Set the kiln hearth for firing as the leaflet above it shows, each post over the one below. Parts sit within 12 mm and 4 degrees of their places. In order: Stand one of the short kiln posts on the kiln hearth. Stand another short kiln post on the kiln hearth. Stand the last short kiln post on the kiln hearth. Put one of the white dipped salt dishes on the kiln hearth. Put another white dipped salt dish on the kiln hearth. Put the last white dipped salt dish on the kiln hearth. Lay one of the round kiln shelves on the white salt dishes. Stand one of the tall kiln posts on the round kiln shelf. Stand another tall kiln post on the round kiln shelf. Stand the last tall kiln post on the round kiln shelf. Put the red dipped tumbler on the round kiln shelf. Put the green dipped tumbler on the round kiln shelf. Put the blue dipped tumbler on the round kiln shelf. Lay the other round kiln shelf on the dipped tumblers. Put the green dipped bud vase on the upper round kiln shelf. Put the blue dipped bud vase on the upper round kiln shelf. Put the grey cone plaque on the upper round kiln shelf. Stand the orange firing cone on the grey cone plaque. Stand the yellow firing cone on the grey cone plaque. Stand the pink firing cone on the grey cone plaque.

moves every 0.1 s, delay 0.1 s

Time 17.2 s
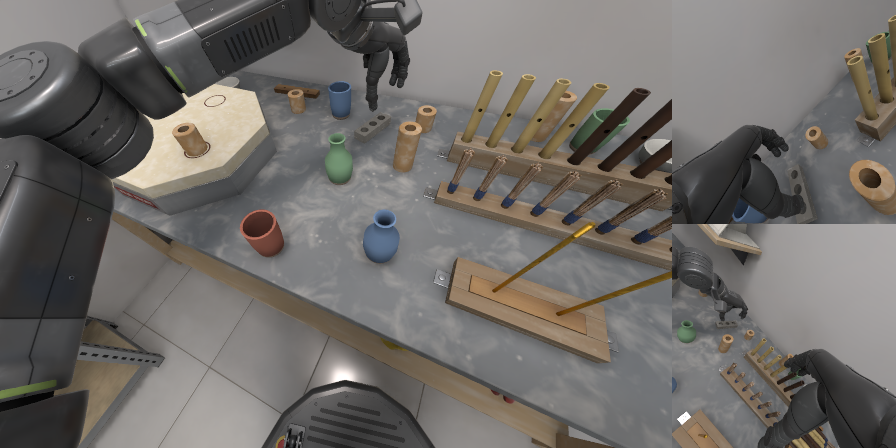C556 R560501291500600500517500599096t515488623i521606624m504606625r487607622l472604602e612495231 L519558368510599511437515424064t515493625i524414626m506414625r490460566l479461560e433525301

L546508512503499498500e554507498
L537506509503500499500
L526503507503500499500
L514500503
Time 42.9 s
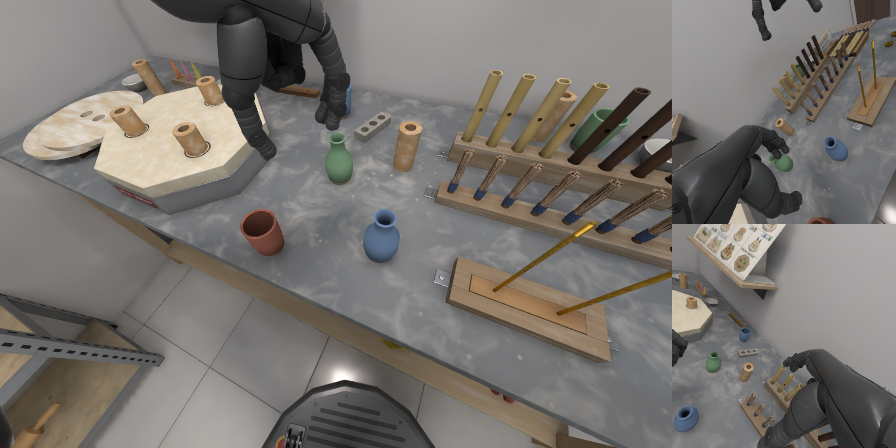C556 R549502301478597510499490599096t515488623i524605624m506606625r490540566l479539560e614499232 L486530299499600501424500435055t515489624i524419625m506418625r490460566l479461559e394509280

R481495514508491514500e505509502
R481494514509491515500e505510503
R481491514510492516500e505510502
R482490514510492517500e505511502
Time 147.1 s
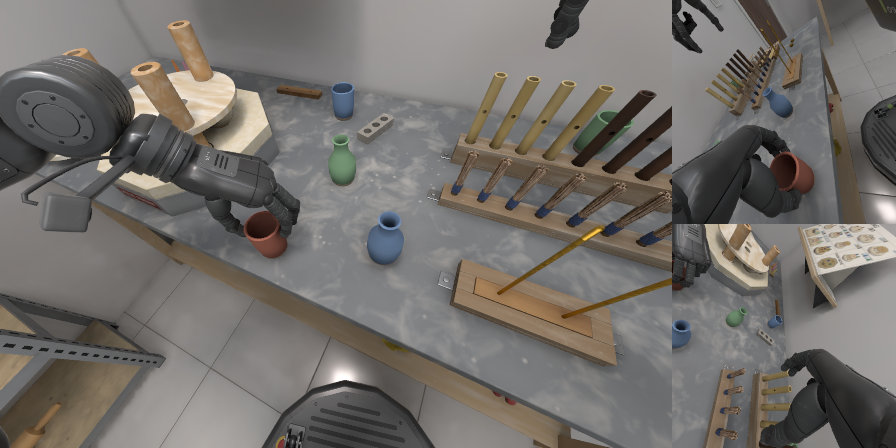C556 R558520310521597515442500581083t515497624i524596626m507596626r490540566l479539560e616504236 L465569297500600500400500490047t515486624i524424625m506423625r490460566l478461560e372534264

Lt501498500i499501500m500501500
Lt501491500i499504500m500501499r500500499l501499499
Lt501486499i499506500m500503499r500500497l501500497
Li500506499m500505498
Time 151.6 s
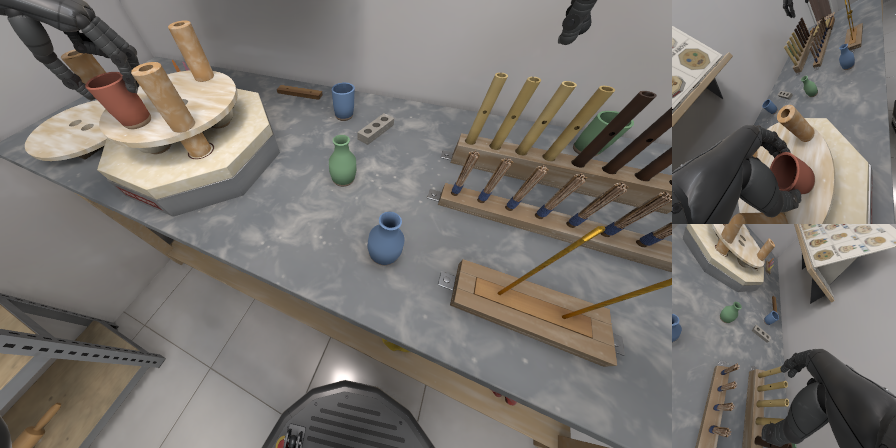C556 R563521313521597514443500582077t515501624i524593626m507593626r490540566l479539560e617506236 L406536344500600500406500465047t515486624i524424626m506424626r490458556l478459551e379525271

R545505535499506503500t500502500i500501500e497505511 L501478498t500503500i500497500m500497500
R546509535499507503500t500506500i500498500m500497500r500501498l500501498 L504469494500497500500t500508500i500491500m500491500r500500503l500501503
R546512533499508503500t500511500i499496500m500495499r500500497l501500497 L508463488500493500500t500508500i500490500m500490500r500501504
R546516531499509503500t500497500i500499500m500501500r500500501l501500500 L515465475500489501500t500505500r500503505l501502506e493488486
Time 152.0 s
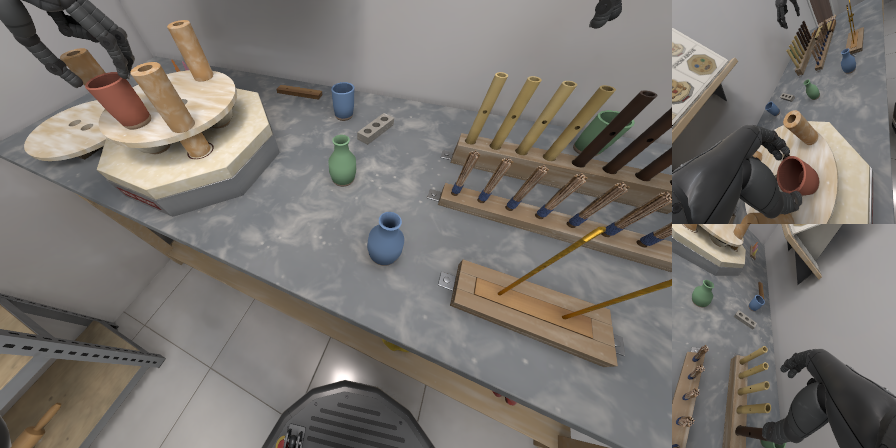C556 R581523329517598511450499587073t515504625i524593626m506592626r490540565l478539559e616509240 L406530343501600500407501463055t514490624i524419626m506419626r490458557l478459551e381522272

R545520528499509504500l500500502 L522469463500487501500r500501505l500501504
R545525525499510505500r500500502l500500502 L527474453500487500500r500501504l500500502
R544530523499511505500 L528477451500488500500r500499503l500500502
R542535520499512505500 L528480454500490500500r500500502
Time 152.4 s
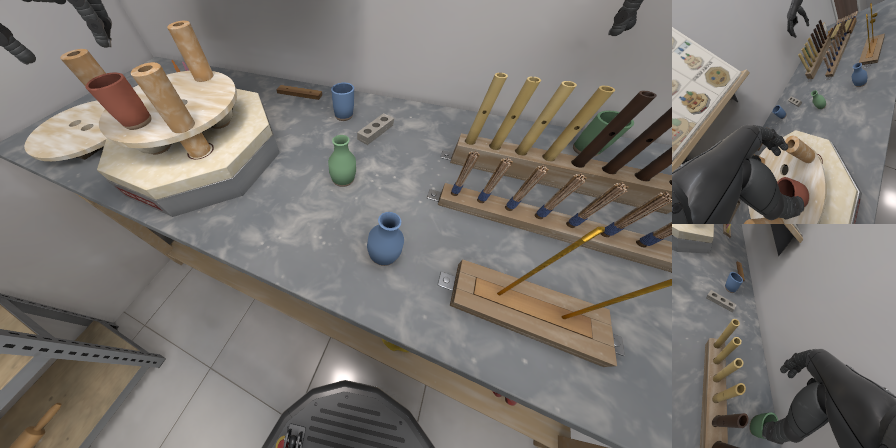C556 R597530340513599507459499591074t515503625i524592626m507592626r490540566l479539559e615514246 L413519333499600500413500451068t514495624i524412626m507412626r490460562l478461556e376519265

R540539517499513505500e499514511 L526481456499491499500r500500502
R535541512498513506500 L521485464499492499500l500500502
R528540508498513506500 L515488473500493500500
R519537504498511505500 L508494485500496500500
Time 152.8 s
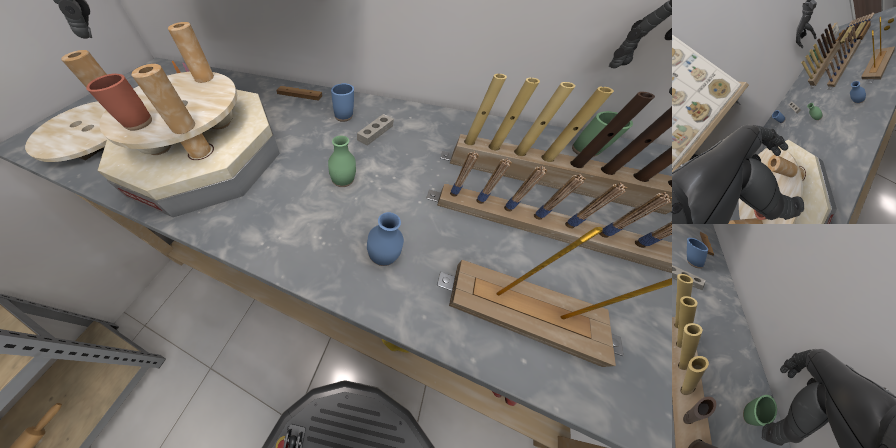C555 R614547349505600502477499597076t515501625i524592626m507592626r490540566l479539560e614520250 L424511314500600500422500438068t514495624i524412626m507411626r490460566l478461558e372519259

R510527502499509503500 L503497494
R504514500500505502500 Ll501500500
R500504499
hold
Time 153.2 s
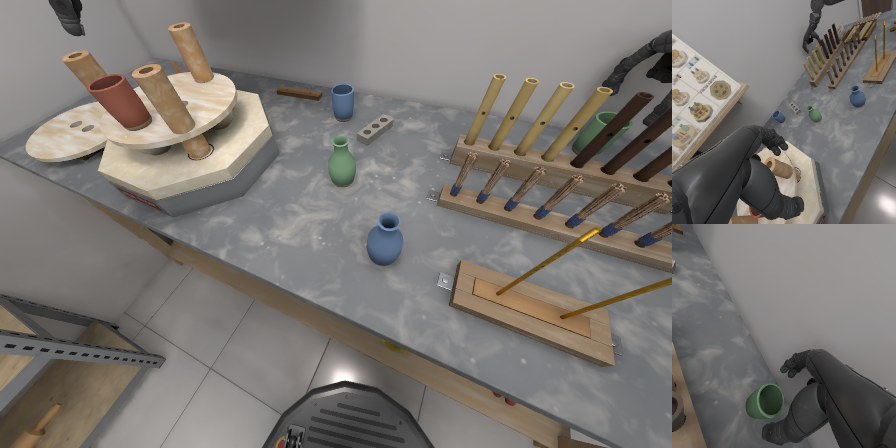C556 R619559350500600500489500599076t515501625i524592626m507592626r490540566l479539560e615526251 L426509311500600500424500435068t514495624i524412626m507411626r490460566l478461560e372518259

hold
hold
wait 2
R501499498
hold
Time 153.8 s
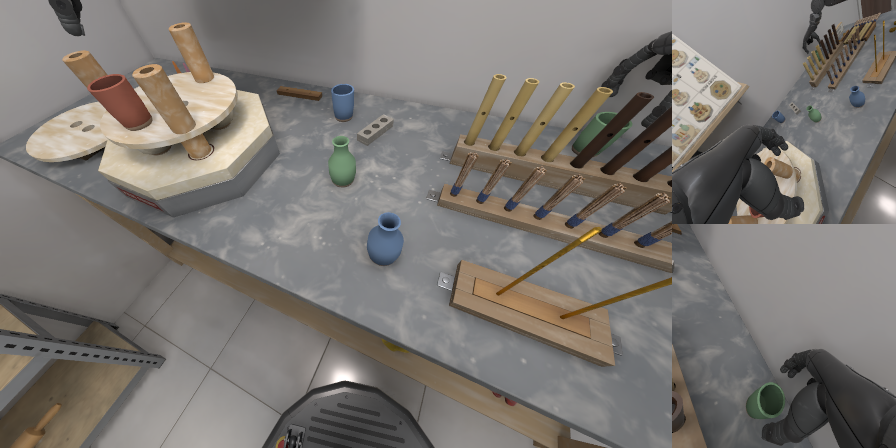C555 R619559350500600500490500599076t515501625i524592626m507592626r490540566l479539560e616526250 L426510311500600500424500435068t514495624i524412626m507411626r490460566l479461559e372518259

hold
hold
R500505500500501500500t500501500m500498500
R500512500t500503500i500498500m500495500
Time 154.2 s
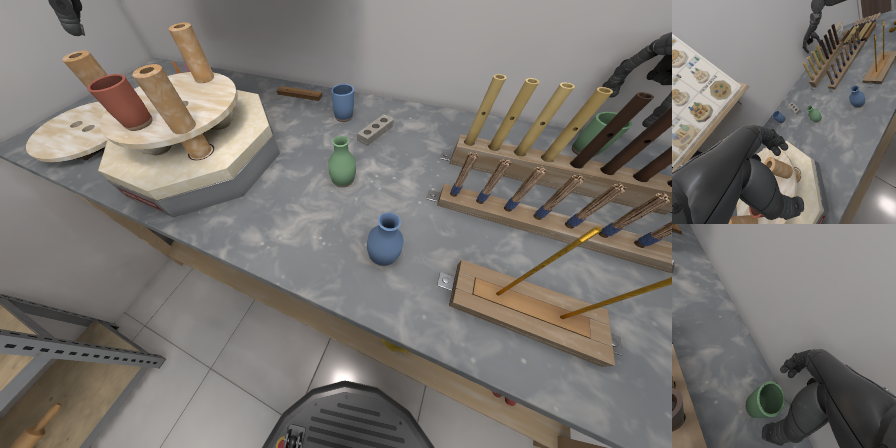C555 R620559350500600500490500599076t515501625i524592626m507592626r490540566l479539560e616526250 L426510311500600500424500435068t514495624i524412626m507411626r490460566l479461559e372518259

R500517500
R500517499t500503500i500497500m500495500
R499517499t500503500m500495500
R499515499t500503500i500498500m500495500
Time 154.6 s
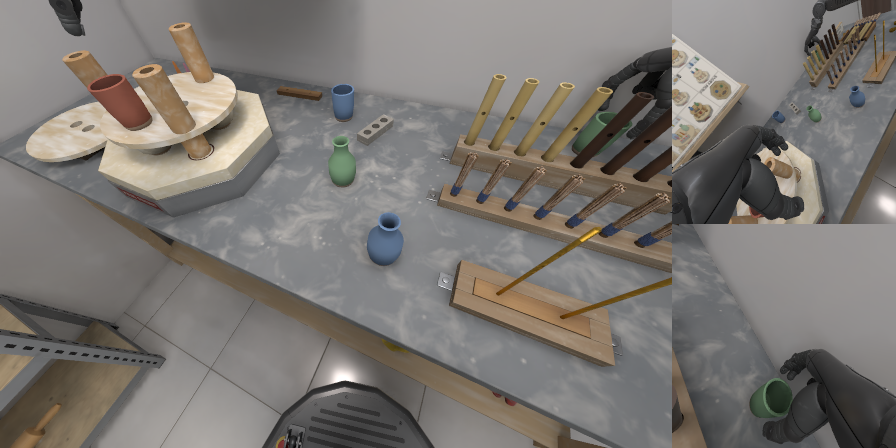C555 R620565350500600500491500600070t515504625i524590626m506587626r490540566l479539560e617529250 L426510311500600500424500435068t514495624i524412626m507411626r490460566l479461559e372518259

R500509499t500503500i500497500m500495500
Rt500503500m500495500
R500499499t500503500i500497500m500495500
Rt500503500i500497500m500495500
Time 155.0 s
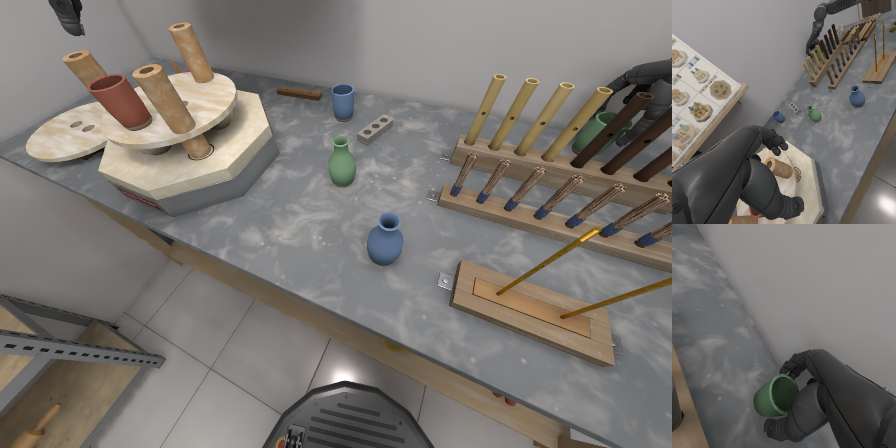C555 R620570350500600500491500600061t515508625i524586626m506580626r490540566l479539560e618531249 L426509311500600500424500435068t514495624i524412626m507411626r490460566l479461559e372518259

Rt500503500i500497500m500494500
Rt500504500i500497500m500494500
Ri500496500m500494500
Rt500504500m500500499
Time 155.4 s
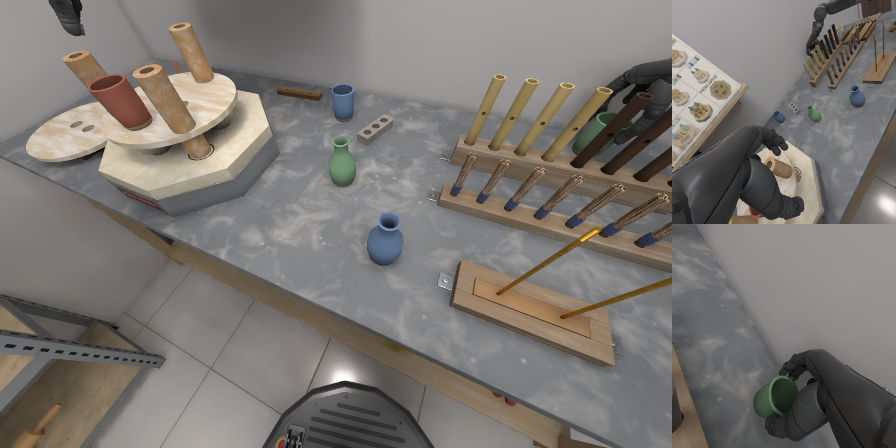C555 R620570351500600500491500600052t515511625i524583626m506574626r490540566l479539560e617531249 L426510311500600500424500435068t514495624i524412626m507411626r490460566l479461559e372518259

Rt500499499i500496499
Ri500495499
Ri500495500
Ri500495500
Ri500496500
